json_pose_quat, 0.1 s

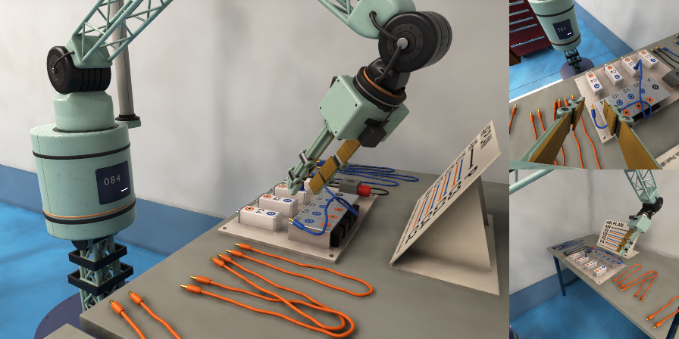R 813 -51 964, -55 19 -81, 51 84 -16, 50. Base. Camera 1077 -735 1208, -48 83 -29, 87 50 0
{"arm": {"position": [0.813, -0.051, 0.964], "rotation": [0.306, -0.280, -0.910, -0.008], "gripper": 0.050}, "base": [0.000, 0.000, 0.000]}

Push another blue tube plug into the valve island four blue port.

{"arm": {"position": [0.814, -0.056, 0.964], "rotation": [0.356, -0.217, -0.908, -0.030]}}
